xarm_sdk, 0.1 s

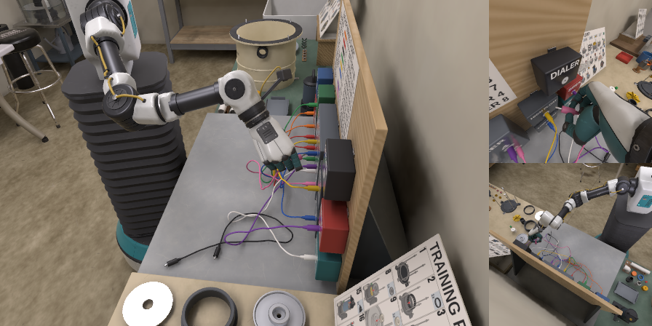R 476 -695 1061, 43 12 -90, 16 -98 -5, 2, tips 18 34 106, 19 57 108, 7 45 62, -10 43 56, -22 42 51. Base. Camera 292 -1287 1583, 8 76 -64, 99 -15 -5
arm.set_servo_cartesian([475.6, -695.1, 1060.7, -176.6, -26.3, 8.0])
arm.set_gripper_position(14)
arm.move_thumb(18.3, 34.4, 106.2)
arm.move_index(18.6, 56.5, 108.3)
arm.move_middle(6.5, 45.4, 62.5)
arm.move_ring(-10.0, 42.8, 56.0)
arm.move_little(-21.8, 41.7, 50.9)
base.move(0.0, 0.0, 0.0)

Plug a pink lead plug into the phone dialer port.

arm.set_servo_cartesian([468.3, -725.9, 1072.0, -179.3, -30.4, -7.0])
arm.set_gripper_position(0)
arm.move_thumb(20.3, 53.4, 95.2)
arm.move_index(22.7, 38.0, 95.3)
arm.move_middle(6.5, 45.4, 61.7)
arm.move_ring(-10.4, 43.3, 55.7)
arm.move_little(-21.4, 41.7, 51.0)
base.move(0.0, -0.1, 0.0)
